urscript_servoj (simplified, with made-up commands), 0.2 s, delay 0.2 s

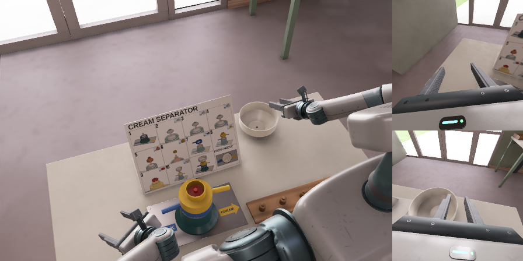R joints 61 48 -104 86 -10 -36 -69, 760 -347 928, 83 5 -56, 0 -100 -9, 42. L joints 31 73 -79 138 -11 -87 -72, 474 448 1032, 73 38 -57, 46 -89 0, 82. Torso joints 917. Camera -117 435 2130, 58 -26 -77, -43 -90 -2
right: servoj([1.0732, 0.8378, -1.8167, 1.5058, -0.1691, -0.6249, -1.2006])
right: rq_move(171)
left: servoj([0.5333, 1.2711, -1.3720, 2.4055, -0.1915, -1.5145, -1.2544])
left: rq_move(91)
set_torso([0.917])

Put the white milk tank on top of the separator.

right: servoj([1.0024, 0.7666, -1.7765, 1.3544, -0.2433, -0.5584, -1.1477])
